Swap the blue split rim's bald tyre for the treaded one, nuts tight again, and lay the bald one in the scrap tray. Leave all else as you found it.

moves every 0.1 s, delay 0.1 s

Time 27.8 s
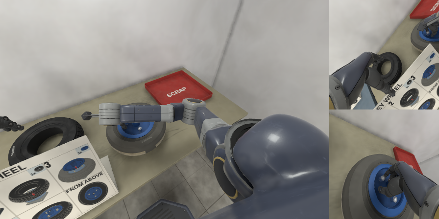C548 R449634342500600501496499600017t515526625i514573626m506543574r490540566l479539560e523600332 L386588290500600500520500402096t515512623i521394624m504394625r487393622l472396602e373581204

R507500508t502499500e508497503
R515500504
R512500501
hold
hold
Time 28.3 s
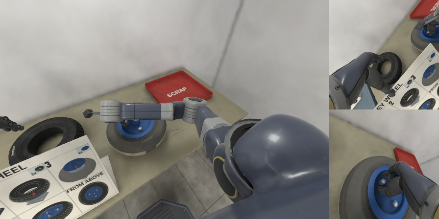C548 R449635345500600500496500600015t515526625i515568626m506543574r490540566l479539560e526599333 L386588290500600500520500402096t515512623i521394624m504394625r487393622l472396602e373581203

hold
hold
hold
hold
Rt500505500i500494500
hold
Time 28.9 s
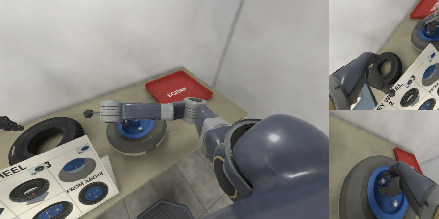C548 R449635345500600500496500600015t515526625i515568626m506543574r490540566l479539560e526599333 L386588290500600500520500402096t515512623i521394624m504394625r487393622l472396602e373581204

Rt500505500i501494500
Rt500505500i501493500
Rt500505500i500498500
Rt500505500i500499499
Rt500501499i501494498
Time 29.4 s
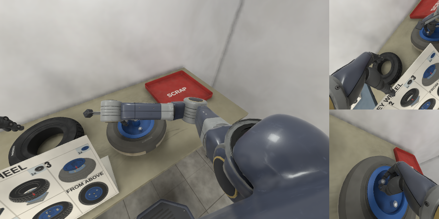C548 R449635345500600500496500600005t515533625i515562626m506543574r490540566l479539560e526599333 L386588290500600500520500402096t515512623i521394624m504394625r487393622l472396602e373581203

Rt500505498i502489497m500500499r500500499l500500499
Rt500509497i502484496m500500497r500500497l500500497
Rt501512496i502483495l501500497
R501498498i502485495m500500497r500500497
R501497498t501512496m500500497r500500497l501501498
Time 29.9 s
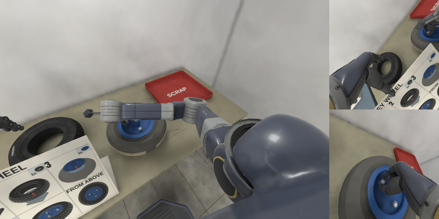C548 R449635345500600500496500600003t515533624i515560626m506544572r490540563l479539557e526599332 L386588290500600500520500402096t515512623i521394624m504394625r487393622l472396602e373581203

R501496498m500500497l500500498
R501495498m500500497r500500497l500500498
R501493499m500500497r500500497l500500498
R501490499
R501484498m500500497r500501497l500501498
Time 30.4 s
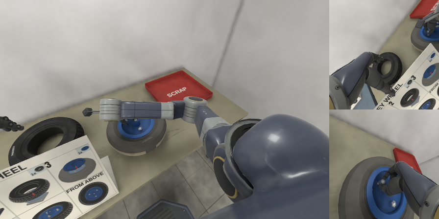C548 R449633345500600500496500600004t515533624i515560626m507544567r491540559l479540554e526598333 L386588290500600500520500402096t515512623i521394624m504394625r487393622l472396602e373581203

R501478499
R501480500m500500497l500501498
R501489500m500501498r499501499
hold
hold
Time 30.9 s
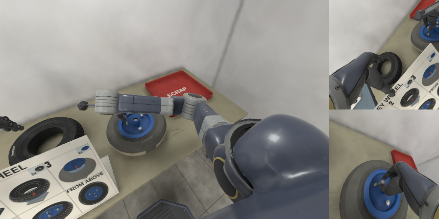C548 R449625345500600500496500600004t515533624i516560626m507544564r490541557l478541552e524595334 L386588290500600500520500402096t515512623i521394624m504394625r487393622l472396602e373581204

R520495506500494500500m500500499r500501499l500501499e524498504
R539491512500488500500e550500504
R550493515500485500500e563502499
R552497516500484500500e566505491
R551499516500484500500e566506483
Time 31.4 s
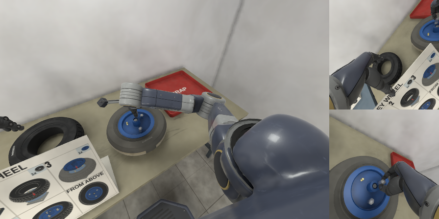C548 R465622351500600500478500598004t515533624i516560626m507545563r490542556l478542551e542595335 L386588290500600500520500402096t515512623i521394624m504394625r487393622l472396602e373581203

R550499515500484500500e563506476
R550500515500485500500e559504470
R550500515499485500500e554503466
R550499516499484500500e548503464
R551499516500484500500e540501464
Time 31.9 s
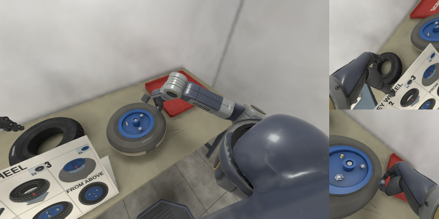C548 R489623358500600500453500588004t515533624i516560626m507545563r490542556l478542551e575598321 L386588290500600500520500402096t515512623i521394624m504394625r487393622l472396602e373582203

R551500516500484500500e533499466
R550499516500484500500e527499469
R550499515501484500500e520498474
R549502515501484500500e514498480
R547510514500485500500e508501485
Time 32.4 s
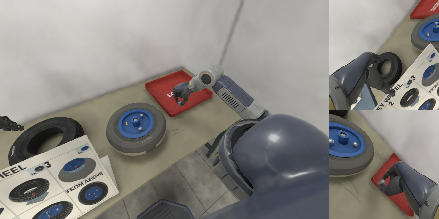C548 R519622368500600500427500568004t515533624i516560626m507545563r490542556l478542551e592598303 L386588291500600500520500402096t515512623i521394624m504394625r487393622l472396602e373581204

R541520513500486500500e503505489
R527533508500490500500e498513490
R514545503500495499500e494519489
R505550500e491522489
R501551499e489522489
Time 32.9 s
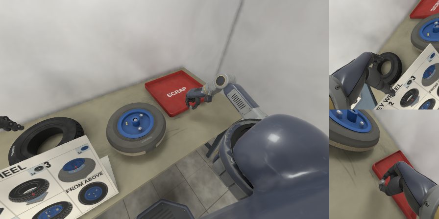C548 R535639373499600499416500554004t515533624i516560626m507545563r490542556l478542551e593603295 L385588291500600500520500402096t515512623i521394624m504394625r487393622l472396602e373581204

R500550499e488521490
R500547499e488518492
R500533499e491512495
R500518499e495507498
R499507499e498503499
